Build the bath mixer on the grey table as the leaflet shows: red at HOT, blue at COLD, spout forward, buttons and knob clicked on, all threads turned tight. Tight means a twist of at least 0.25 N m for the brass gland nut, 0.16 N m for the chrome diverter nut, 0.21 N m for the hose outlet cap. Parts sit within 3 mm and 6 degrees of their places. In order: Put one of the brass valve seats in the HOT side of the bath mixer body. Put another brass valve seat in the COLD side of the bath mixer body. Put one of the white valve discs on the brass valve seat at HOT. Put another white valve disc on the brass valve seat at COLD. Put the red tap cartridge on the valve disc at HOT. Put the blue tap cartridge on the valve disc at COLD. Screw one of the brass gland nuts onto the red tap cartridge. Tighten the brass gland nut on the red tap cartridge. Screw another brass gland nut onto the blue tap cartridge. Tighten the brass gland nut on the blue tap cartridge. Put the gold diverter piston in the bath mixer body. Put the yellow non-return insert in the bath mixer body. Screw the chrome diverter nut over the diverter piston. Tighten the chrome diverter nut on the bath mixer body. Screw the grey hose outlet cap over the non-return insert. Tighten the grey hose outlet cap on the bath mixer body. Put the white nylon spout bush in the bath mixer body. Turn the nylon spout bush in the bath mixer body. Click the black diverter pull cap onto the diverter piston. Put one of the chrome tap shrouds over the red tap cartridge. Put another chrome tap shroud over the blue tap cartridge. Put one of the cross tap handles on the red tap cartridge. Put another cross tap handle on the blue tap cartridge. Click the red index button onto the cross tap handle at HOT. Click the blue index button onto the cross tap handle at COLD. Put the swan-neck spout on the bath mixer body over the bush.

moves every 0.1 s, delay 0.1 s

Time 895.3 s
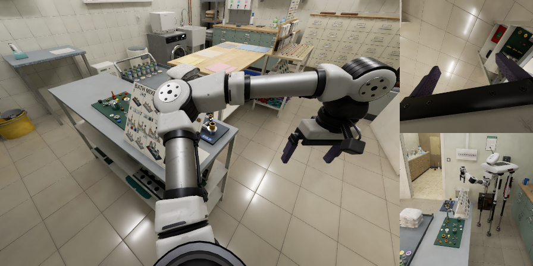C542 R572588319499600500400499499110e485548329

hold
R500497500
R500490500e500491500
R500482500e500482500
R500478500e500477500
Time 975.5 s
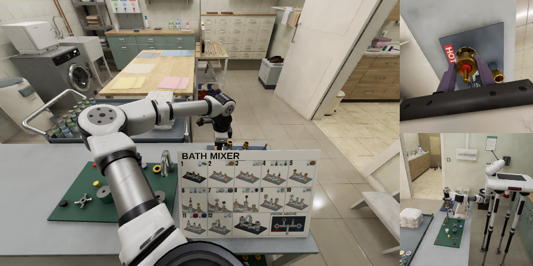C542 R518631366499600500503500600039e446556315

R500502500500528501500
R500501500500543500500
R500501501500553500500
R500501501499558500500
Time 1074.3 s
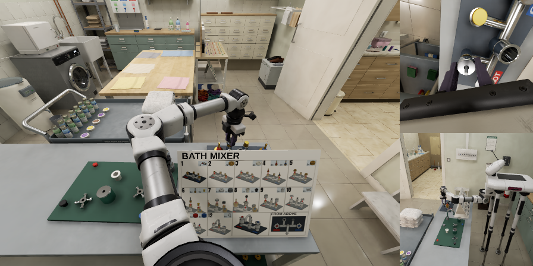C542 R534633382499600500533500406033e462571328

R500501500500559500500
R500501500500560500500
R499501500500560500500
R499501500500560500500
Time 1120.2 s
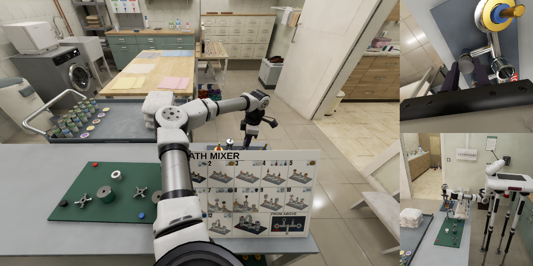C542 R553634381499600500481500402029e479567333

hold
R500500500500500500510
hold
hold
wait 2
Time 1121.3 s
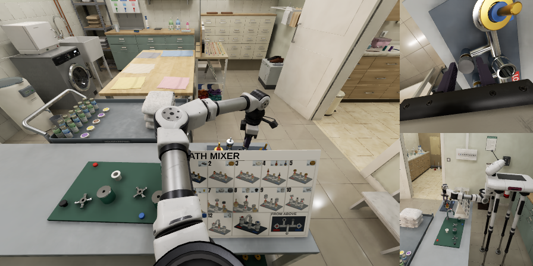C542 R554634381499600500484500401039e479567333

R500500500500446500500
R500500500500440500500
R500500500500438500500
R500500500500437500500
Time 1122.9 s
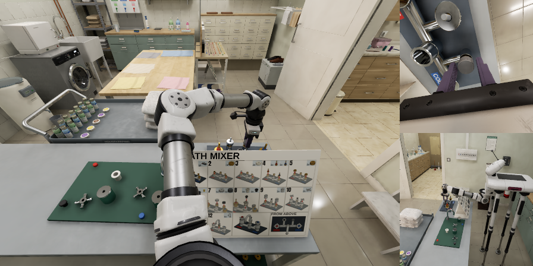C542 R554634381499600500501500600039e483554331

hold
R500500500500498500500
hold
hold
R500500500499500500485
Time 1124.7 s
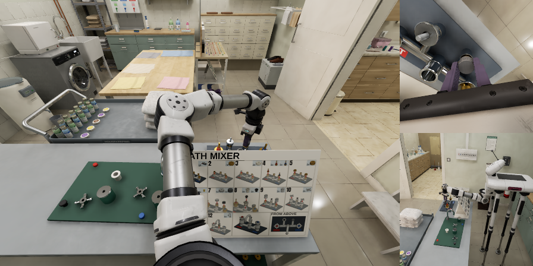C542 R554634381499600500566501575029e482557331

R500500501500561499500
R500500501500561499500
R500500501500562499500
R500500501500562499500
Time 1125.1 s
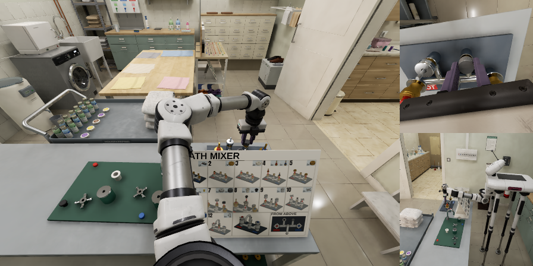C542 R554634381499600499600501500029e481561332

R500500501500561499500
R500500501500561499500
R500500501500562499500
R500500501500562499500
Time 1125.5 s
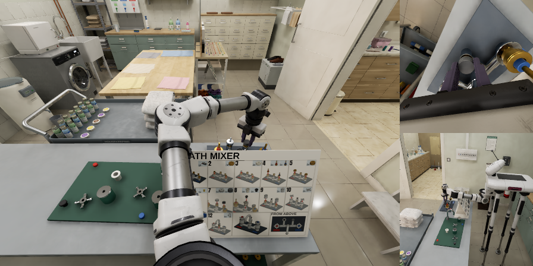C542 R554634381498600500565501424029e480564332

R500500501500558499500
R500500501499549499500
R500500501499535499500
R500500501500518500500
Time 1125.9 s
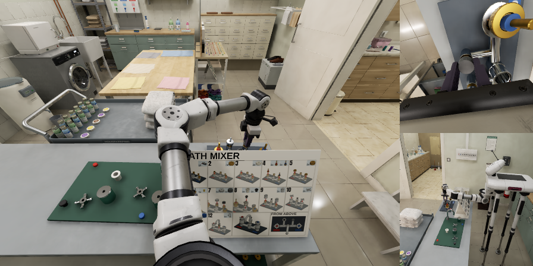C542 R554634381499600500495500400029e479567333

R500500501500506500500
hold
hold
R500500501500500500510
R500500501500500500509
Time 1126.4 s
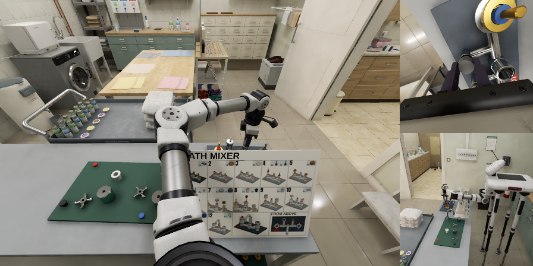C542 R554634381499600500485500401029e479568333

hold
hold
R501500499500494500500
R501500499500481500500
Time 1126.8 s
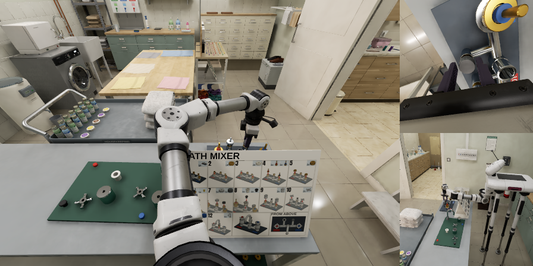C542 R554634382499600500485500401038e479568333

R500500499500466500500
R500500500500452500500
R500500500500443500500
R500500500500439500500
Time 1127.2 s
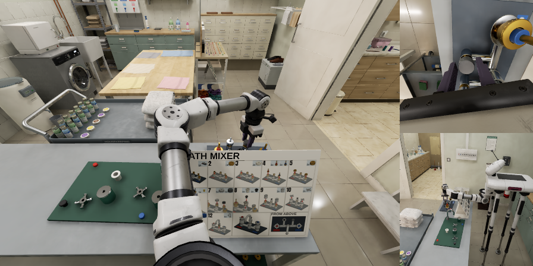C542 R554634381499600500537500407038e479566332

R500500500500438500500
R500500500500439500500
R500500500500439500500
R500500500500439500500
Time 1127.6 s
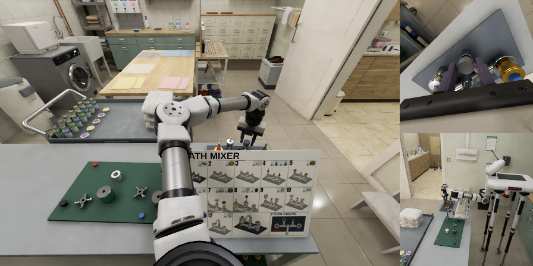C542 R554634381499600500594501467038e480563332

R500500500500438500500
R500500500500438500500
R501499500500439500500
R500500500500439500500
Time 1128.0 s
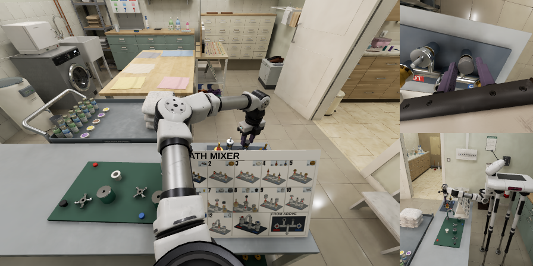C542 R554634381499600500586501551038e481560332

R501500500500439500500
R500500500500439500500
R500500500500442500500
R499500500500451500500
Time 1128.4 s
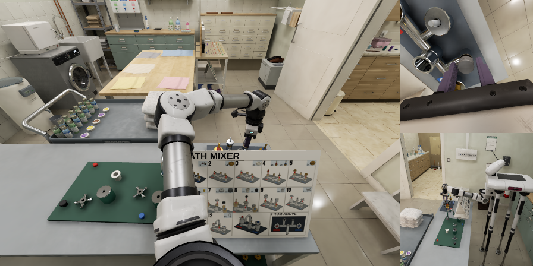C542 R554634381499600500519500598038e482556331

R500500500499464500500
R500500500500481500500
R500499500500494500500
hold
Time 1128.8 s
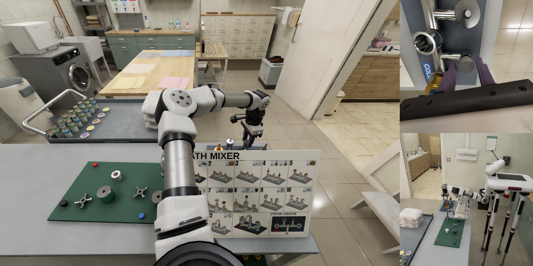C542 R554634381499600500476500597038e484553330

R500500500
hold
hold
R500500500500500500486
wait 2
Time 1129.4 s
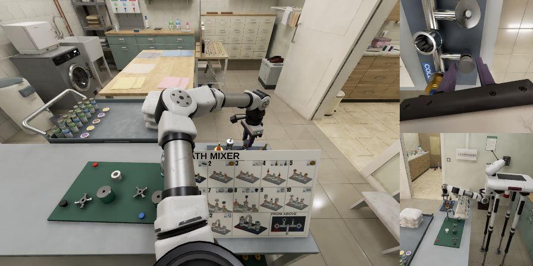C542 R554634381499600500477500597038e484553330

hold
hold
hold
R500500500500506500492
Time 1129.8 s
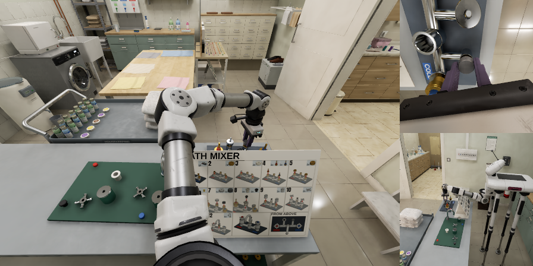C542 R554634381499600500477500597029e484553330

R500500500500519500500
R500501500500535500500
R500501500500549500500
R499501501500558500500
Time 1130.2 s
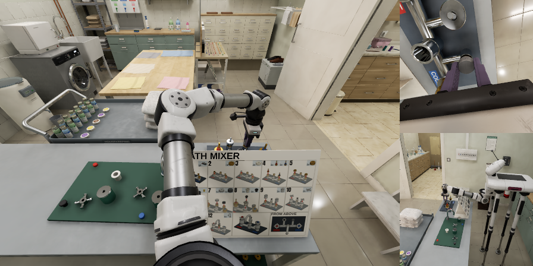C542 R554634381499600500510500599029e483554331

R499501501500562500500
R499501501500562500500
R500501501500562500500
R500501501500563500500
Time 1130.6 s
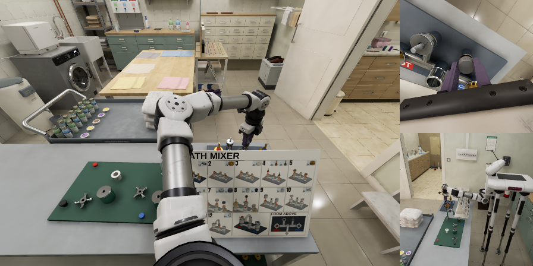C542 R554634381499600500582501558029e481559331

R500501501500563500500
R500501501500563500500
R500501501500562500500
R500501501500562500500
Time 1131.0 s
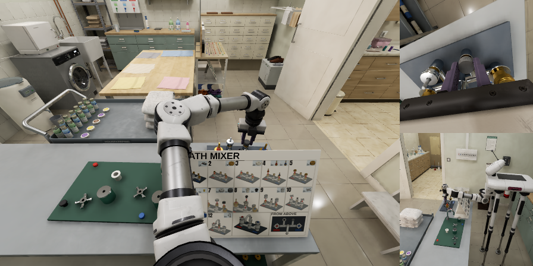C542 R554634381499600500596501474029e480562332

R500501501500563500500
R500501501500563500500
R500501501500563500500
R500501501500559500500
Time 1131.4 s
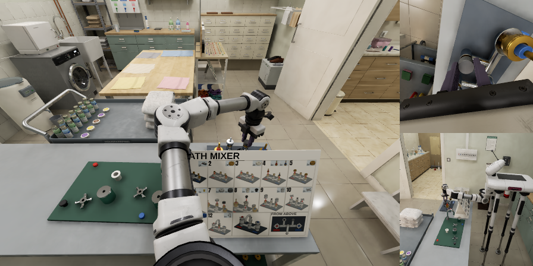C542 R554634381499600500542500409029e479566332

R500501501500550500500
R500501501500536499500
R500501500500519499500
hold
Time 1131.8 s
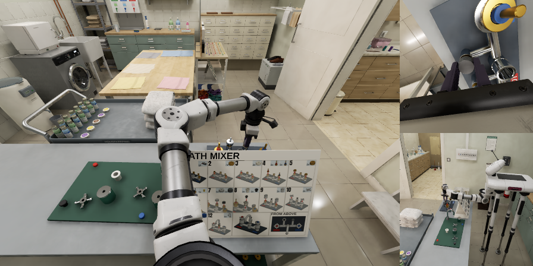C542 R554634381499600500480500402029e479568333

R500501500500501500500
hold
R500501500500500500510
R500501500500500500509
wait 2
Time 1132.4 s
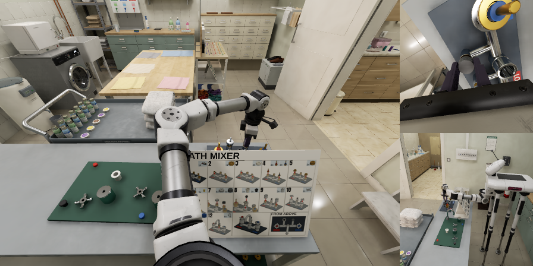C542 R554634381499600500478499402029e479568333

hold
hold
R500499500500499500500
R501499500500488500500
R501499500500473500500
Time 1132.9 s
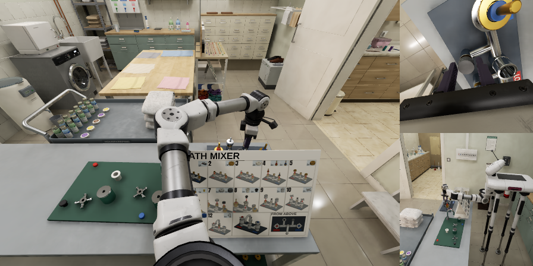C542 R554635381499600500478499402038e479568333

R501500500500457500500
R500500500500445501500
R500500500500439501500
R500500500500437500500
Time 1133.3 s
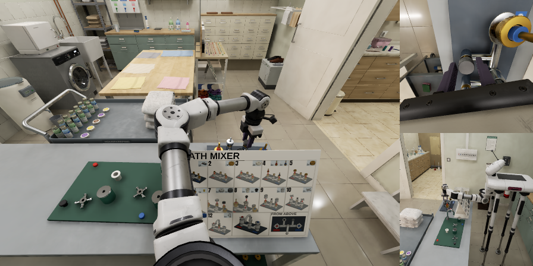C542 R554634381499600499532500405038e479566333

R500500500500437500500
R500500500500437500500
R500500500500437500500
R500500500500438500500
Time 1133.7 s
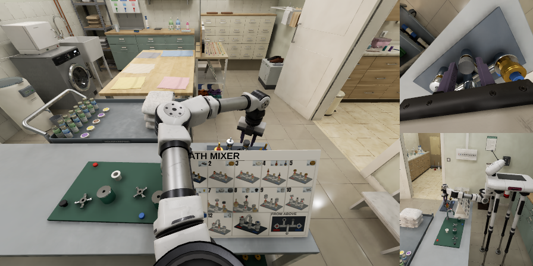C542 R554635381499600499593501464038e480563332

R500500500500445500500
R501500500500455500500
R500500500500472501500
hold
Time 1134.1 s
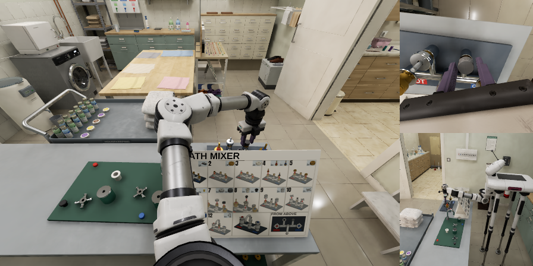C542 R554634381500600500592501539038e481560332

R500500500500498500500
hold
hold
R500500500500500500481
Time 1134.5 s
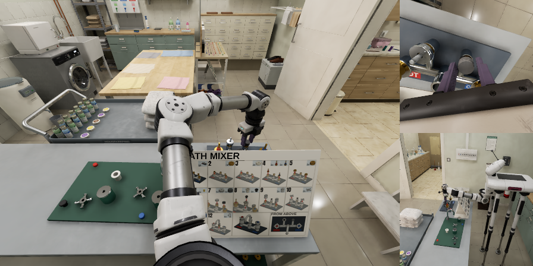C542 R554635381499600500587501548038e481560332

hold
hold
hold
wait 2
R500500500500505500500
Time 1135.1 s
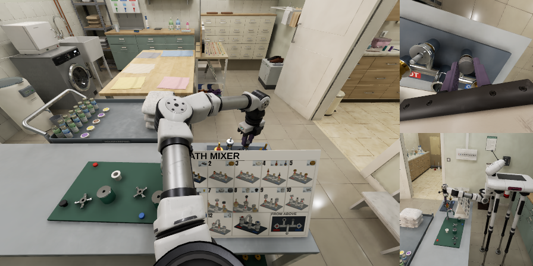C542 R554635381499600499587501549029e481560332

R500500500500516500500
R500500500500528499500
R500500500500539499500
R500500500500547499500
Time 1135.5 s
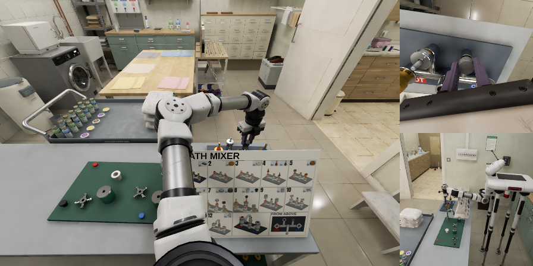C542 R554635381499600499595501530029e481561332

R500500500500550499500
R500500500500550499500
R500500500500550499500
R500500500500550499500
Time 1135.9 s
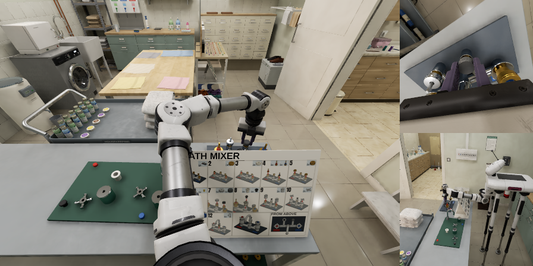C542 R554635381499600500593501464029e480563332

R500500500500550499500
R500500500500549499500
R500500500500547499500
R500500500500543500500
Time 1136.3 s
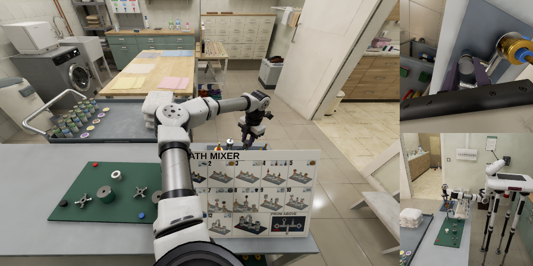C542 R554635381499600500550501413029e479566332

R500500500500537500500
R500500500500530500500
R500500500500522500500
R500500500500515500500
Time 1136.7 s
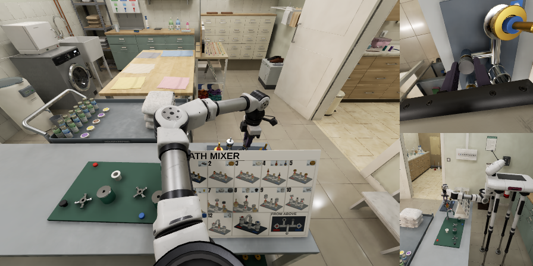C542 R554635381500600500501500400029e479567333

R500500500500510500500
R500500500500507500500
R500500500500506500500
hold
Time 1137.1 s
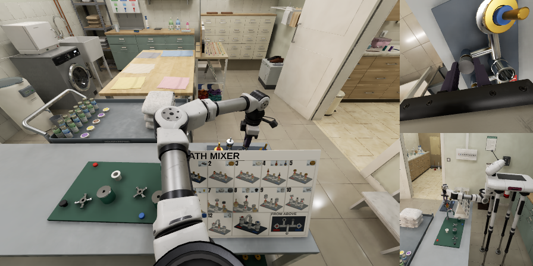C542 R554635381500600500487500401029e479568333

R500500500500503500500
hold
hold
R500500500500502500513
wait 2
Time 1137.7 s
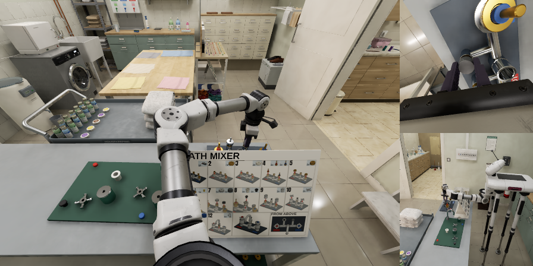C542 R554635381500600500483500401029e479568333

hold
hold
hold
hold
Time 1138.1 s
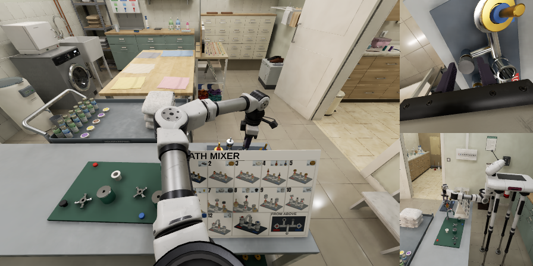C542 R554635381500600500482500402042e479568333

hold
R499492500500500500508
R494484500
R478477500500499500500
R459476501
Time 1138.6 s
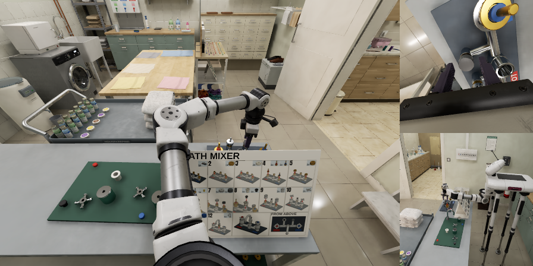C542 R553631381500600500482500402050e478566332

R443481502500497500500
R436490502500495500500
R433497502500493500500
R432500502500492500500
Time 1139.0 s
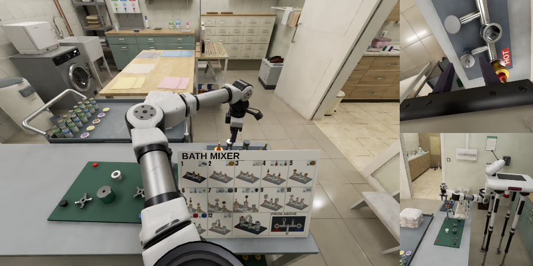C542 R533624382500600500486500401050e462562326

R432501499499491501500
R432502497499491501500
R433502494500491500500
R433502491500490500500
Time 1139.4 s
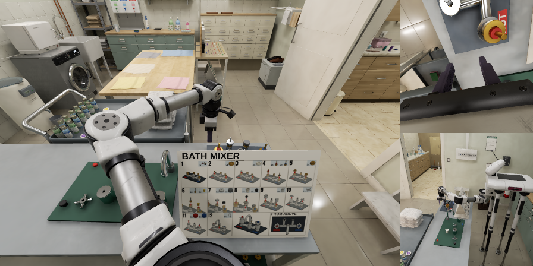C542 R505624381499600500498500400050e445561315

R433502488500490500500
R434502485499490500500
R435502482500490500500
R436501479500490501500
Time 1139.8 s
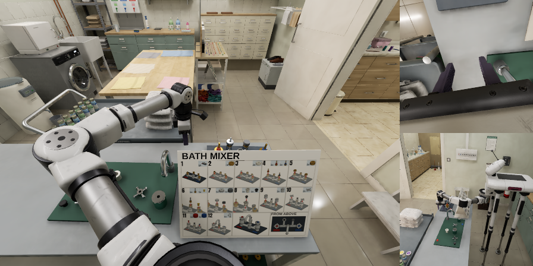C542 R478625376500600500512500401050e430561301

R436501476500491501500
R438502473499491500500
R439502471499490500500
R440502468500490500500
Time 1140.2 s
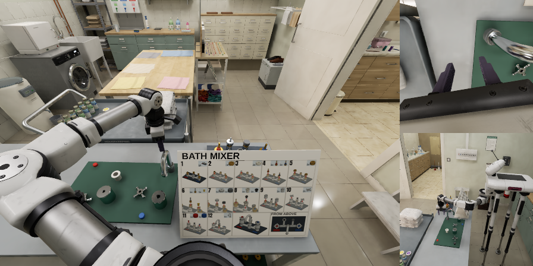C542 R452626366500600500525500403050e419561283

R441502466500491500500
R442503465500493500500
R444504465499494501500
R447505467499496501500
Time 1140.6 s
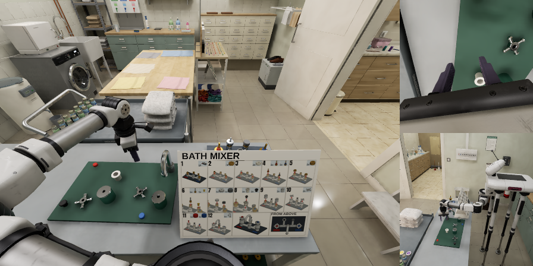C542 R428627353500600500537500407050e412562265

R458507474500498500500
R472508483500499500500
R486506492
R495503497
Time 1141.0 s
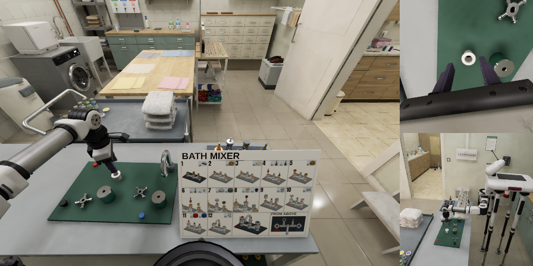C542 R411629342500600500540500409050e410563252

hold
hold
hold
R500508500
R500517499
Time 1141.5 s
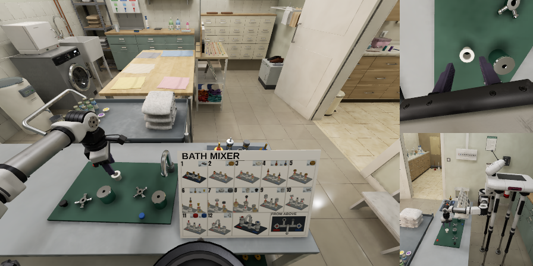C542 R410630341500600499541499409050e410564252

R501523499
R500521500
R500518500
R500513500
